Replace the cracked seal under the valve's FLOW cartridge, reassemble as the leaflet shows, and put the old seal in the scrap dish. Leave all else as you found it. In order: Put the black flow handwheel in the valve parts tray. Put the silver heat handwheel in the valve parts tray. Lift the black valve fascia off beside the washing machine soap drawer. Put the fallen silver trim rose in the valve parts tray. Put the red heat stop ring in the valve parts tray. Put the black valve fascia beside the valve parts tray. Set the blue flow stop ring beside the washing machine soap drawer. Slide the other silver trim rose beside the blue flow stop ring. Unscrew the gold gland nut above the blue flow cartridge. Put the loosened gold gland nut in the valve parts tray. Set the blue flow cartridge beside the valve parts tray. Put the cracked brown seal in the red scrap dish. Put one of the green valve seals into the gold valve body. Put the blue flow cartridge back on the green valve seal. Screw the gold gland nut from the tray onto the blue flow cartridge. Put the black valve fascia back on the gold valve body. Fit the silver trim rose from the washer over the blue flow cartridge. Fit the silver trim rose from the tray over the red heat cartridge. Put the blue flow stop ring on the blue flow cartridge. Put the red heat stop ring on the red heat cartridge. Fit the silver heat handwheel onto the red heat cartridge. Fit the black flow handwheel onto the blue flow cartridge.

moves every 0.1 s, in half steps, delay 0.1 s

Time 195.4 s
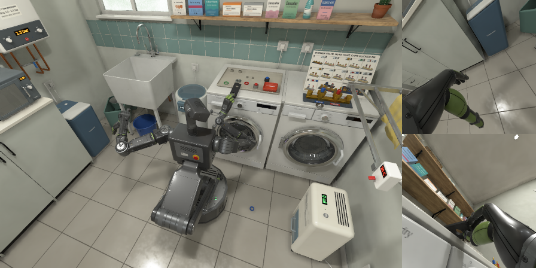C544 R552712578567479571492403478002t515537624i521555625m502553624r490543556l478542550e578779510 L314772552500600500600500490096t515512623i521394624m504394625r487393622l472396602e350744475

R502502500
R502504500t503527489
R504508500
R504508502
R502508502
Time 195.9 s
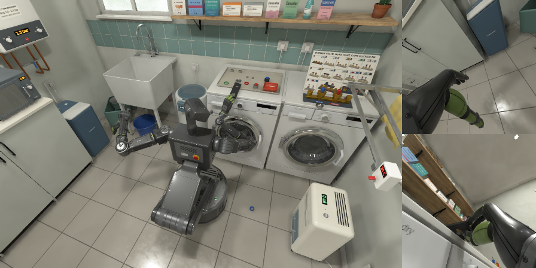C544 R552714578567479571492403478002t515537624i521555625m502553624r490543556l478542550e579779510 L314772552500600500600500490096t515512623i521394624m504394625r487393622l472396602e350744475

R502508502t502527488
R502508500
R502508500
R502510502
R504510502
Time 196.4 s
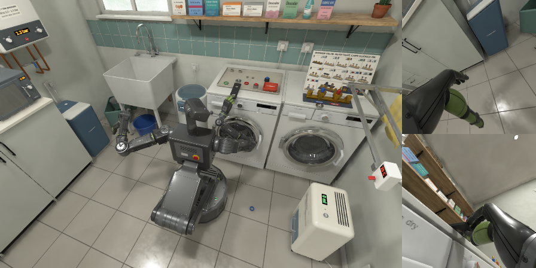C544 R552716578567479571492403478002t513537624i521554625m502554624r490543556l478542550e578780509 L314772552500600500600500490096t515512623i521394624m504394625r487393622l472396602e350744475

R502498500
hold
hold
Rt502528488m503486493
hold
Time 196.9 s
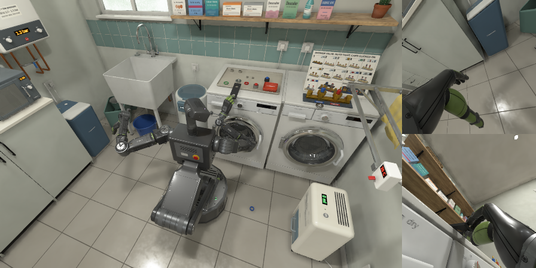C544 R552716578567479571492403479002t513537624i521554625m502554624r490543556l478542550e578781509 L314772552500600500600500490096t515512623i521394624m504394625r487393622l472396602e350744476

R504500502
Rt501520492i500491496m502489494
Rt500506498i500497499m501497498
R502498500t500499500i499501500m499501500
Rt500497500i500503500m498503500
Rt500494500i500506500m498505500
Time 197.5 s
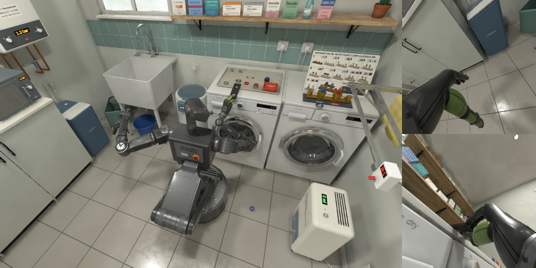C544 R552716578567479571492403478006t513535625i521555625m503556625r490543556l478542550e578781509 L314772552500600500600500490096t515512623i521394624m504394625r487393622l472396602e350744476

Rt501487499i500514500m500514500r500499502l500499501
Rt502490500i501511501m502511501r500498506l501498505
Rt502495500r500499504l501497505
Ri502502500m503502500r500499506l501499505
Ri501501500r500499505l500500504
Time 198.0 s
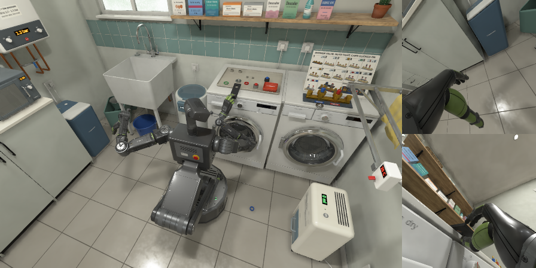C544 R552715578567479571492403478030t515523624i523568625m504569625r490542561l479539555e578781509 L314772552500600500600500490096t515512623i521394624m504394625r487393622l472396602e350744475

Rr500498503
Rr500500502l500500502
R502500500r500500501
R497500490
R493502477
R487506462
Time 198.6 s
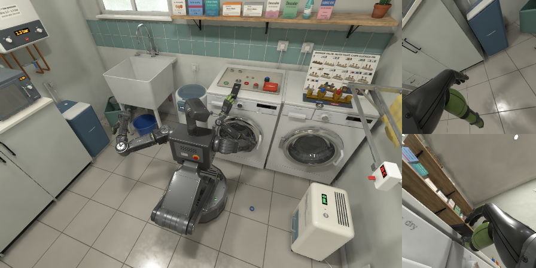C544 R551715577567479571492403478030t515524624i523569625m506570625r490540566l479539559e578781508 L314772552500600500600500490096t515512623i521394624m504394625r487393622l472396602e350744475

R484510452
R492516455504506500500
R501524460508510501500e498514484
R506536452512514500500e501518474
R508546436514518500500e499526464
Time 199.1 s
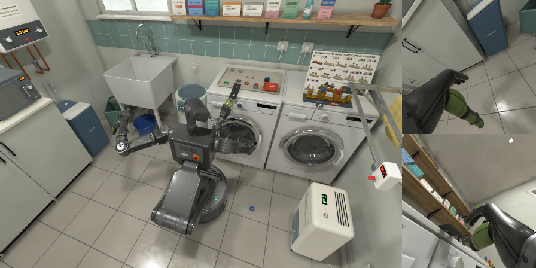C544 R548719565569477568491403476030t515524624i523569625m506570625r490540566l479539559e578785504 L314772552500600500600500490096t515512623i521394624m504394625r487393622l472396602e350744475

R507554428516520502500e496532455
R507560424514520502500e494532451
R511568429509520505500e491536442
R520574440503518510500e475548426
R529582459494514517500e459558410
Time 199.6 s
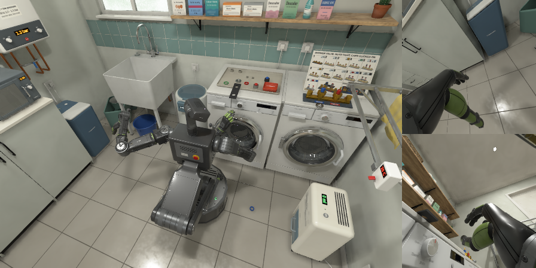C544 R550734545580470552487407466030t515524624i523569625m506570625r490540566l479539559e577793491 L314772552500600500600500490096t515512623i521394624m504394625r487393622l472396602e350744476

R537586478487512521500e455552410
R541588491481510524500e456538420
R545588498479510526500e451534421
R544588502477510525500e456524434
R544588504476508527500e468514448
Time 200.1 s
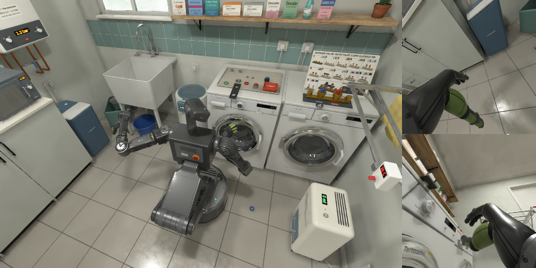C544 R560758538589492546502402479030t515524624i523569625m506570625r490540566l479539559e566806467 L314772552500600500600500490096t515512623i521394624m504394625r487393622l472396602e350744476

R542588501476508527500e466512449
R541588497476508527500e472508454
R539588493478508528500e479504461
R540588489478508528500e469506460
R538588487478510528500e469504462
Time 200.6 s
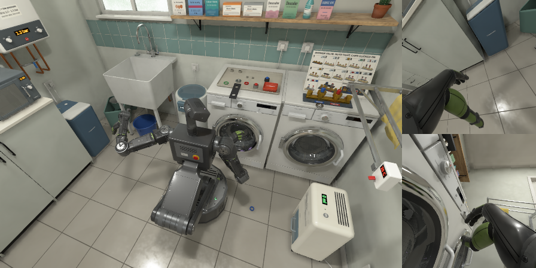C544 R571784537590523537526403499030t515524624i523569625m506570625r490540566l479539559e558808454 L314772552500600500600500490096t515512623i521394624m504394625r487393622l472396602e350744476

R534588482480510528500
R533590478480510528500
R534588474480512528500
R530588468480512528500
R527586465482512528500
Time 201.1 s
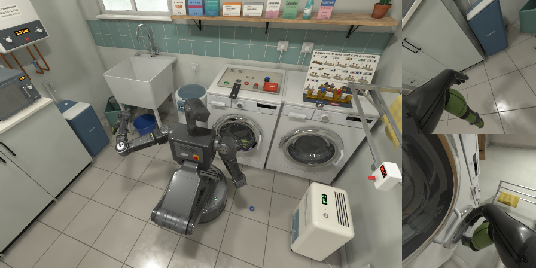C544 R581810530583552521550414513030t515524624i523569625m506570625r490540566l479539559e553808445 L314772552500600500600500490096t515512623i521394624m504394625r487393622l472396602e350744476

R525586461484512528500e497494477
R523584459485514526500
R522584452485514526500
R518582450486514529500
R517580448489516527500
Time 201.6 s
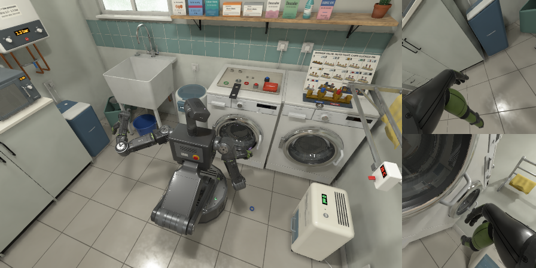C544 R587834518568573502572432517030t515524624i523569625m506570625r490540566l479539559e551807439 L314772552500600500600500490096t515512623i521394624m504394625r487393622l472396602e350744476

R515580445489516527500e494494481
R513578443491516527500
R512578439493516525500
R510576437495518524500
R508574435497518524500
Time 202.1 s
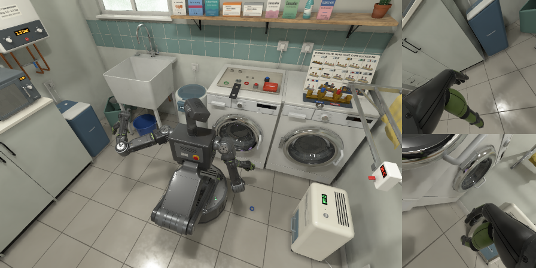C544 R591857501547587485588454509030t515524624i523569625m506570625r490540566l479539559e548805433 L314772552500600500600500490096t515512623i521394624m504394625r487393622l472396602e350744476

R506572432499518524500e497488477
R507574430501518524500
R509572431503518521500
R507570428506520519500
R507568424508520519500
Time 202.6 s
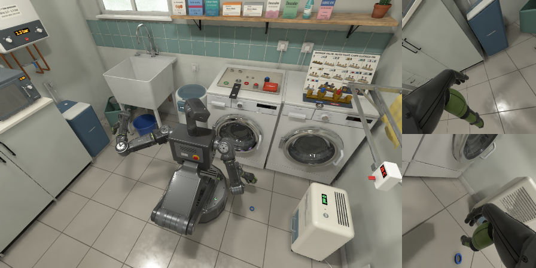C544 R592878482524595479596474493030t515524624i523569625m506570625r490540566l479539559e546802427 L314772552500600500600500490096t515512623i521394624m504394625r487393622l472396602e350744476

R508568422512520518500
R506566420514520514500
R506562418517522512500e499484478
R506556418519522512500
R504546424519520510500
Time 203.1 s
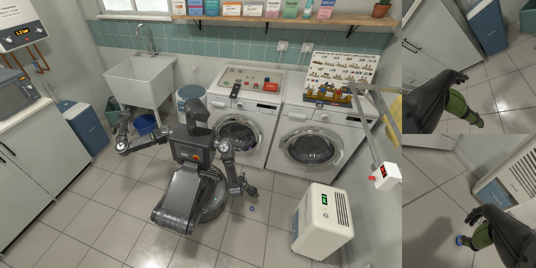C544 R593896460506599489595491471030t515524624i523569625m506570625r490540566l479539559e544799422 L314772552500600500600500490096t515512623i521394624m504394625r487393622l472396602e350744476

R499532441515514506500
R499520460510510503500
R501510480
R501502494
hold
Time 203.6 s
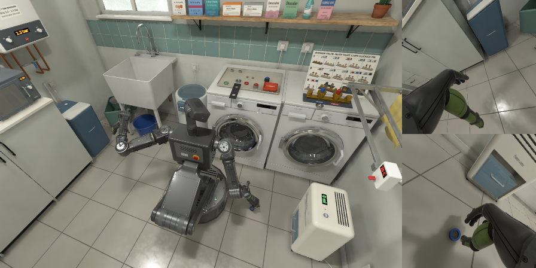C544 R594904446500600500591500459030t515524624i523569625m506570625r490540566l479539559e543797418 L314772552500600500600500490096t515512623i521394624m504394625r487393622l472396602e350744476

hold
hold
hold
R498500502
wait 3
Rt500499500i500503500m500499500
Rt500491501i499512502m499490494
Rt500478502i496525502m499478477
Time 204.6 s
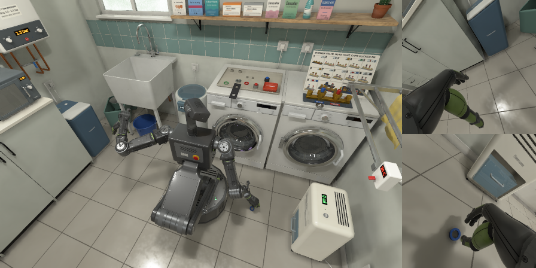C544 R593904446500600500591500459031t515524624i523570625m506569625r490540566l479539559e542797418 L314772552500600500600500490096t515512623i521394624m504394625r487393622l472396602e350744476

Rt500470499i494528499m500479462
Rt500474497i494522496m501489462
Ri495511497m501496475
Rm500499490
Rm500499496
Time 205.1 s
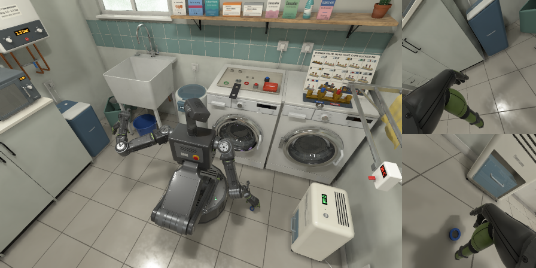C544 R593904446500600500591500459070t515489623i516604624m506545578r490540566l479539559e542797418 L314772552500600500600500490096t515512623i521394624m504394625r487393622l472396602e350744476

hold
R500506500t500508502i500486502
R500520500t500511501i500482497
R500534500t500514500i500485494
R500540500t500511496i501486483
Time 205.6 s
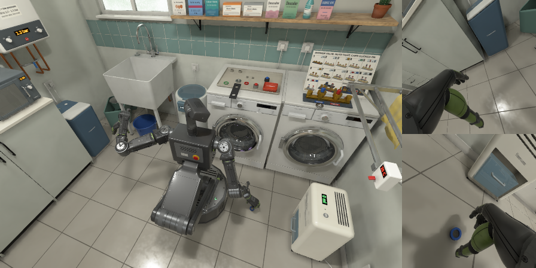C544 R594907446500600500591500459054t515497625i515588623m506544574r490540566l479539559e542798420 L314772552500600500600500490096t515512623i521394624m504394625r487393622l472396602e350744476

R500540500t500510491i500493490
R500540500t501512484i500497493
R500540498t501510492i500498498
R500538498t499497502i500500498
R500530500t500500498i501499498
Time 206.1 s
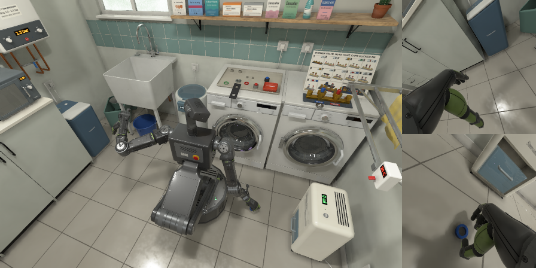C544 R594919445500600500591500459032t516514613i516578609m506544574r490540566l479539559e542806432 L314772552500600500600500490096t515512623i521394624m504394625r487393622l472396602e350744476

Rt499504497i500497499m500499499
R500504500500500502500t499500497i500500499m500499500
Rt499501499i500498499
Rt501500496i500501500
R500502500i500501500
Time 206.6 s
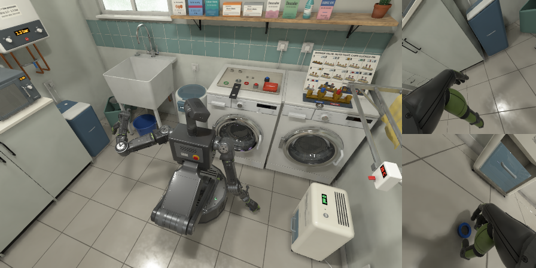C544 R594921445500600500591500459029t515515609i516576607m506543574r490540566l479539559e542807434 L314772552500600500600500490096t515512623i521394624m504394625r487393622l472396602e350744476

R500516498
R502526498
R502524498
R500518500
R498512500
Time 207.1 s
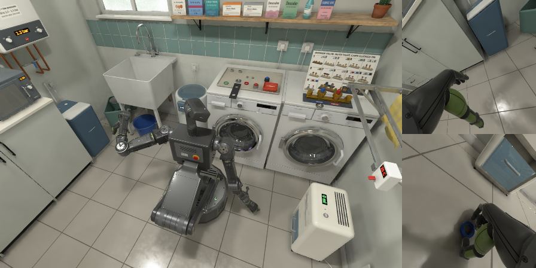C544 R594926445500600500591500459029t516516607i516578607m506543574r490540566l479539559e543809440 L314772552500600500600500490096t515512623i521394624m504394625r487393622l472396602e350744476

R500508500
hold
R500504500500498500500
Ri500501501
hold
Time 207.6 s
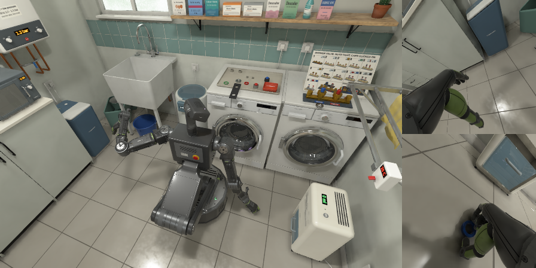C544 R594927445500600500591500459029t516516607i516577607m506543574r490540566l479539559e544810444 L314772552500600500600500490096t515512623i521394624m504394625r487393622l472396602e350744476

R500502500t501508499i501493501
R500500500t500504500i500499501
R500498502t500504499i501496499m500500498r500500498l500500499
R498498502t500503499i501495499m500500497r500500497l501500497
Rm500500497r500500497
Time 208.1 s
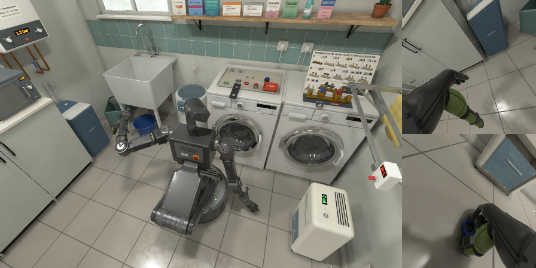C544 R594927445500600500591500459023t516521606i517574607m506543573r490540565l478539559e544810443 L315772552500600500600500490096t515512623i521394624m504394625r487393622l472396602e350744476

Rm500500497r500500497l501501497
Ri500498500m500500497r500500497
Rt500501500i500499500m501500497r500500497l500500498
Rm501500497r500501498l500500498
Rm500501498l500500499
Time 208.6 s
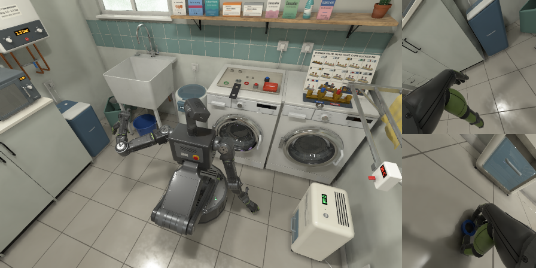C544 R594927445500600500591500459021t517522606i517573607m506543568r490540560l479540554e544810443 L314772552500600500600500490096t515512623i521394624m504394625r487393622l472396602e350744476

R500502500t500502500i500497500m500501500r500501500
hold
R500500500
R500500500
hold
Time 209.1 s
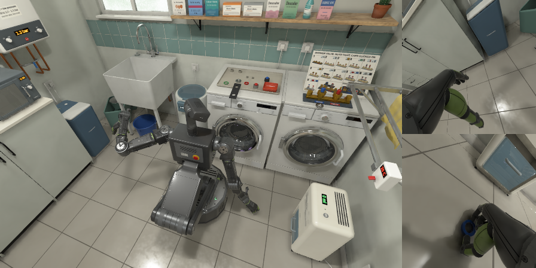C544 R594927445500600500591500459022t516521606i517572608m507544568r490541560l479540554e544810443 L314772552500600500600500490096t515512623i521394624m504394625r487393622l472396602e350744476

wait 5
R500494500
R500488500
R502480498
R500474498500502500500
R500472498
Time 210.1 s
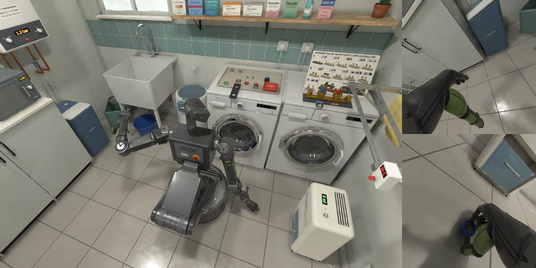C544 R594924445500600500591500459022t516521606i517572608m507544568r490541560l479540554e543809439 L314772552500600500600500490096t515512623i521394624m504394625r487393622l472396602e350744476

R500476498
R500486498
hold
hold
hold
R500498502 L502496500
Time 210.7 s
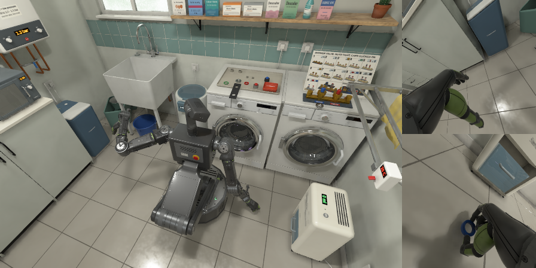C544 R594920445500600500591500459022t516521606i517572608m507544568r490541560l479540554e542806432 L314772552500600500600500490096t515512623i521394624m504394625r487393622l472396602e350744476

R500494502 L502492500
R500488500e500488500 L502486500e500488498
R500480500e501480504 L502478502e500480498
R500476500e500474504 L502474502e500474496
R500470500e500470502 L502468500e500470496
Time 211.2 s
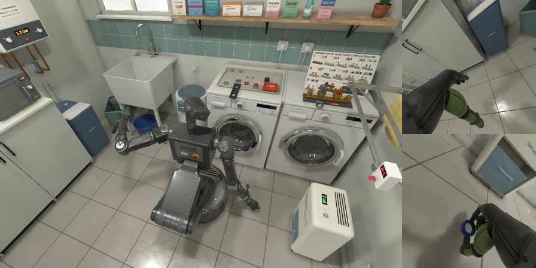C544 R594916445500600500591500459022t516521606i517572608m507544568r490541560l479540554e542803432 L315769552500600500600500490096t515512623i521394624m504394625r487393622l472396602e350742476

R500464500e500462500 L500462500e502464496
R500456500e500458496 L500454500e500460498
R500452500e499456492 L502450500e500458498
R500450500e497454490 L502448502e500456498
R500454500e499456494 L502452502e500458498
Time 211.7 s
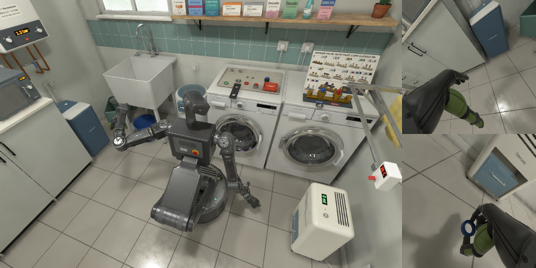C544 R594904445500600500591500459022t516521606i517572608m507544568r490541560l479540554e542793431 L314757552500600500600500490096t515512623i521394624m504394625r487393622l472396602e350731476

R500456500e500458496 L502454500e500460498
R500458500e500458498 L502456500e500460496
R500460500e500460500 L502458500e500460496
R502460500e500460500 L502458500e500460496
R502460500e500460502 L502458502e500460496
